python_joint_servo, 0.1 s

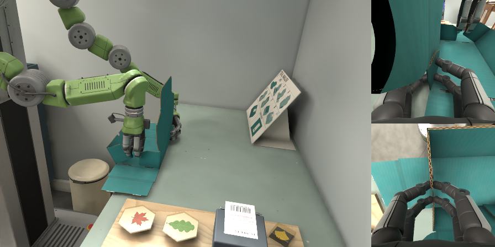R joints -17 -17 56 61 44 -124 -31, 456 -83 880, 0 0 -100, -3 100 0, 0, tips 19 -9 145, 18 5 144, -18 7 145, -18 -7 145. L joints 22 19 29 9 102 -106 -1, 538 128 859, 18 -92 -34, -98 -19 -1, 4, tips 18 10 143, 18 -10 143, -18 -10 143, -18 8 142. Torso joints 798. Base. Camera 727 -888 1381, -11 91 -41, 99 15 7
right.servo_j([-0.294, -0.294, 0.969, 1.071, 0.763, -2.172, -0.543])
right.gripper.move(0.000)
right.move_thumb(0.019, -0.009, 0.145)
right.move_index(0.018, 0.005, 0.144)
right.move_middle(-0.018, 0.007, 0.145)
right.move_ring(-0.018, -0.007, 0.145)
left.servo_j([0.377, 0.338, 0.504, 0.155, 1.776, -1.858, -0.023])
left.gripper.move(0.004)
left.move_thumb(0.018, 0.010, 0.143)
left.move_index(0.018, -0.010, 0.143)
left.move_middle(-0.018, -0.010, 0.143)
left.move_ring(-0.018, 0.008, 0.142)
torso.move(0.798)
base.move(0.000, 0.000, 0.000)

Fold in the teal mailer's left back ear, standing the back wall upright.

right.servo_j([-0.308, -0.277, 0.954, 1.055, 0.736, -2.167, -0.535])
right.move_thumb(0.019, 0.007, 0.137)
right.move_index(0.018, -0.016, 0.132)
right.move_middle(-0.018, -0.017, 0.131)
right.move_ring(-0.018, 0.017, 0.131)
left.servo_j([0.376, 0.340, 0.500, 0.156, 1.774, -1.856, -0.027])
left.gripper.move(0.000)
left.move_thumb(0.018, 0.005, 0.141)
left.move_index(0.018, 0.001, 0.138)
left.move_middle(-0.018, 0.002, 0.138)
left.move_ring(-0.018, -0.006, 0.135)
